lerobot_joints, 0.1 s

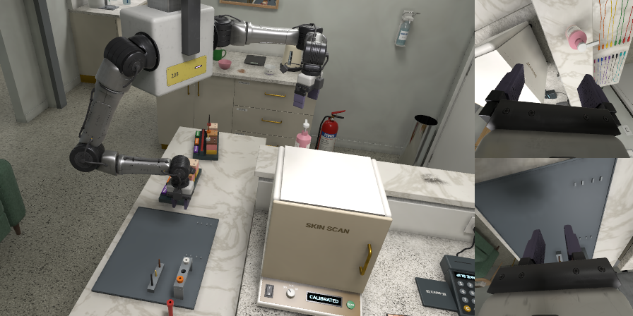R joints -16 26 -35 116 11 -88 102, 217 -173 145, 0 0 -100, 87 49 0, 36. L joints 87 47 -81 112 91 -97 65, 485 209 560, 0 0 -100, 0 100 0, 94. Torso joints 663. Base. Camera 1034 -961 1134, -48 68 -56, 78 62 7
{"right_j1.pos": -16.0, "right_j2.pos": 26.0, "right_j3.pos": -35.1, "right_j4.pos": 116.0, "right_j5.pos": 11.0, "right_j6.pos": -87.6, "right_j7.pos": 101.8, "right_grip.pos": 38, "left_j1.pos": 87.3, "left_j2.pos": 47.1, "left_j3.pos": -81.1, "left_j4.pos": 111.7, "left_j5.pos": 90.8, "left_j6.pos": -97.1, "left_j7.pos": 64.6, "left_grip.pos": 100, "t1.pos": 662.8, "forward.pos": 0.0, "left.pos": 0.0, "turn_left.pos": 0.0}

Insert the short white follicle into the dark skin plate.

{"right_j1.pos": -12.0, "right_j2.pos": 28.6, "right_j3.pos": -31.4, "right_j4.pos": 113.3, "right_j5.pos": 17.1, "right_j6.pos": -87.4, "right_j7.pos": 98.4, "right_grip.pos": 38, "left_j1.pos": 87.2, "left_j2.pos": 47.0, "left_j3.pos": -81.1, "left_j4.pos": 111.7, "left_j5.pos": 90.8, "left_j6.pos": -97.1, "left_j7.pos": 64.6, "left_grip.pos": 100, "t1.pos": 663.1, "forward.pos": 0.0, "left.pos": 0.1, "turn_left.pos": 0.0}
